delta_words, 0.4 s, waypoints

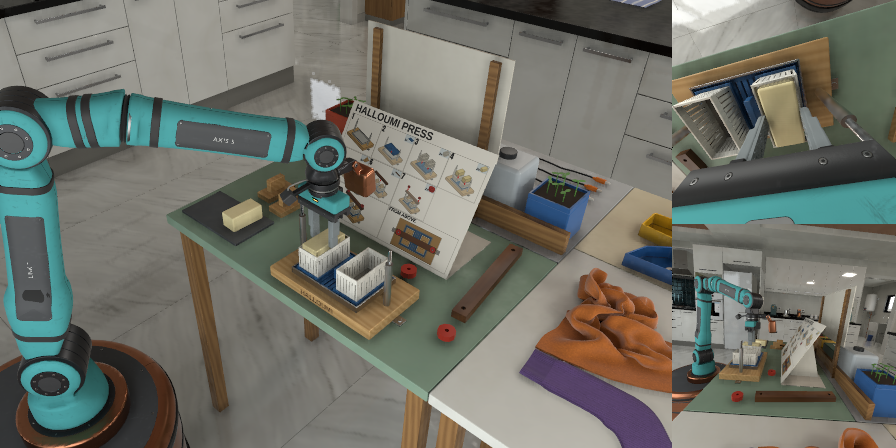R -27 798 1060, 0 100 0, -72 0 69, 45. Camera 913, 0 59 81, 100 0 0

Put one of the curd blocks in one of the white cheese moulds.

R down 2 ccw 1 open 14
